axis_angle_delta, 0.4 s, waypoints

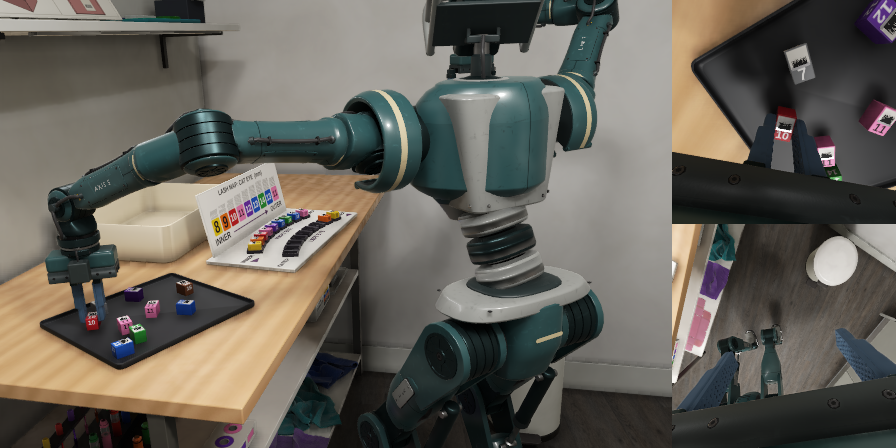R 416 -296 1136, 0 0 -100, 0 -100 0, 110. L 218 714 852, 0 -1 -100, -28 -96 1, 19. Base. Camera -886 775 1314, 85 -43 -29, -46 -89 -4

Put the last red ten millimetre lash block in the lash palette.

right position: 0.0 0.0 0.0
left position: 0.6 -1.1 3.8; rotation: 0.03 0.04 1.00 1.0; gripper: 1.5
base: 0.0 0.0 0.0
